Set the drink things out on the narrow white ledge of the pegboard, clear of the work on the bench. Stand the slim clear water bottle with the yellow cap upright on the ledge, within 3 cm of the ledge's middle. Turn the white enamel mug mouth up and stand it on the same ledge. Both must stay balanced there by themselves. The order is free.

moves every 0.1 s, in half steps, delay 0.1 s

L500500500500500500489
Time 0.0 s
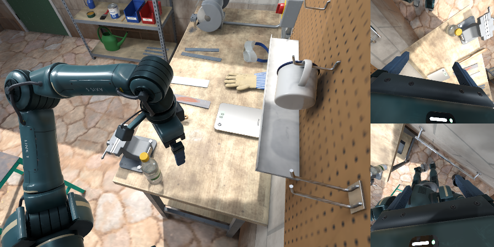C555 R503587217499600500548501412110e494568151 L479618317501600499452501588110e407580333

L506500501496494501500
L514502501489484504500
L520502502485474505500
L522500503480470506500
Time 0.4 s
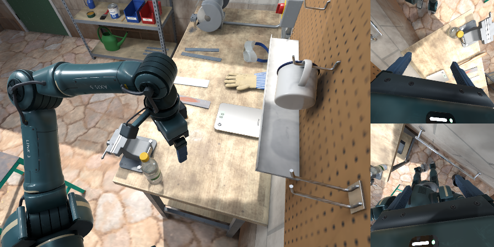C555 R503587217499600500548501412110e494568151 L480618317499600494446504584099e409580333

L520498502478470506500
L518496502476470505500
L518494504476470505500
L518492504474470505500e512506503
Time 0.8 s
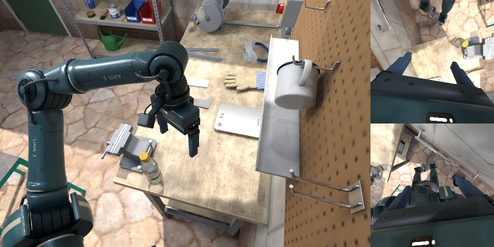C555 R503587217499600500548500412110e494568151 L484617318498598478429514569099e413581334

L516492503474472507500e509506504
L516492503474474507500e509510506
L515492505472474504500
L515490505472474504500
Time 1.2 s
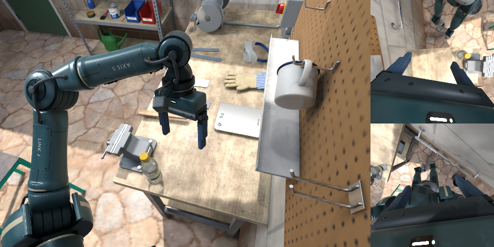C555 R503587217499600500548501412110e494568151 L488616319500592460416522549099e415583335

L515488505472476506500
L517490506470476506500e510526519
L517490508470476506500e509532523
L516488510468478505500e508528518
